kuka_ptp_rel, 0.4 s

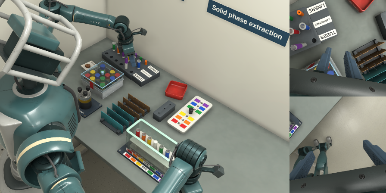R joints 103 77 -83 110 -80 108 -145, 381 -380 277, 0 0 -100, 0 -100 0, 110. L joints 116 73 -122 100 -88 67 14, 484 409 162, 26 -5 -96, -18 -98 0, 30. Torso joints 442. Base. Camera 59 -855 1188, 27 68 -68, 95 -32 6

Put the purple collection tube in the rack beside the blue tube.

L: PTP_REL {A1 -2.59, A2 3.20, A3 1.74, A4 -12.24, A5 1.37, A6 0.61, A7 -6.22}
